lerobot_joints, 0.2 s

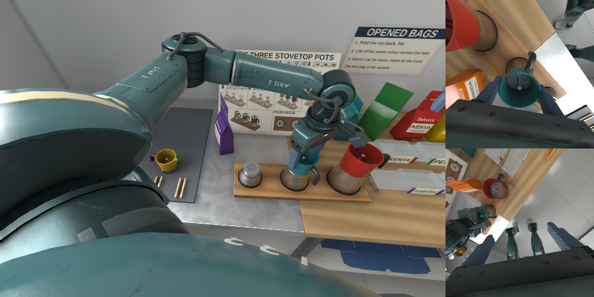R joints 121 17 -99 77 -62 98 -121, 477 -55 376, 0 0 -100, 0 -100 0, 110. L joints 86 35 -94 94 -94 83 -47, 488 146 125, 1 -1 -100, -96 27 -1, 72. Torso joints 389. Base. Head 45 47. Camera 85 56 536, 48 48 -73, 71 -71 0
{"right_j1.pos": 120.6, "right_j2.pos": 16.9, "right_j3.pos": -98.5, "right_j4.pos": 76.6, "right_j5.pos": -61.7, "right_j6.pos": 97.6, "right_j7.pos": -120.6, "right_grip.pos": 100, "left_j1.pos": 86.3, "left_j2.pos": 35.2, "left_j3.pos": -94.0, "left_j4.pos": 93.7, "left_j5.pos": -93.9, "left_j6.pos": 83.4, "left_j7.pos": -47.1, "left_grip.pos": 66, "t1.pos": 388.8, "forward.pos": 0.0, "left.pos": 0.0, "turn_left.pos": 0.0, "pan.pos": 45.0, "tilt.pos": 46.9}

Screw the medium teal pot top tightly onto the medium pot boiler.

{"right_j1.pos": 120.6, "right_j2.pos": 16.9, "right_j3.pos": -98.5, "right_j4.pos": 76.5, "right_j5.pos": -61.7, "right_j6.pos": 97.6, "right_j7.pos": -120.7, "right_grip.pos": 100, "left_j1.pos": 86.2, "left_j2.pos": 35.3, "left_j3.pos": -94.4, "left_j4.pos": 93.8, "left_j5.pos": -94.3, "left_j6.pos": 82.8, "left_j7.pos": -70.4, "left_grip.pos": 57, "t1.pos": 388.6, "forward.pos": -0.1, "left.pos": 0.1, "turn_left.pos": 0.0, "pan.pos": 45.0, "tilt.pos": 46.9}
